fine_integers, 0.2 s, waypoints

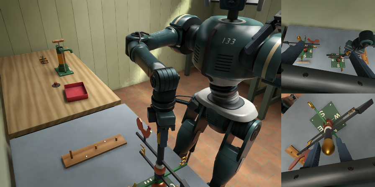R 462 108 288, -1 0 -100, 49 87 0, 38. L 363 316 603, 76 -16 -63, -23 -97 -4, 110. Base. Camera 830 498 761, -51 -70 -50, -81 59 0
46185,10752,28773,-7857,-30313,-21,3758,36317,31613,60343,27568,-3502,13203,11000,0,0,0

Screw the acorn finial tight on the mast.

46194,10743,28781,-153,-31314,19,3758,36319,31633,60333,27566,-3499,13203,11000,2,4,1
